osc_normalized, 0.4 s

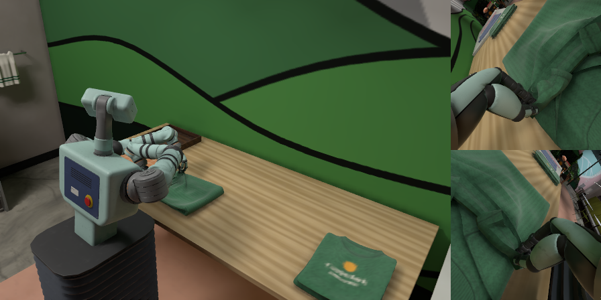R 361 108 43, 0 -3 -100, 1 -100 3, 0, tips 13 27 105, 18 39 104, 2 38 105. L 565 113 48, 0 -3 -100, -1 100 -3, 0, tips 12 -28 105, 18 -38 104, 4 -40 106. Base. Camera -585 -1092 1020, 70 55 -45, 63 -77 3

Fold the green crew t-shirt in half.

[0.001, 0.009, 0.003, 0.000, 0.000, 0.000, 0.54, -0.014, -0.207, 0.059, 0.020, 0.220, 0.056, -0.005, 0.174, 0.032, 0.001, 0.011, 0.002, 0.000, 0.000, 0.000, 0.52, -0.014, 0.222, 0.069, 0.017, -0.228, 0.057, -0.005, -0.201, 0.041, 0.000, 0.000, 0.000]
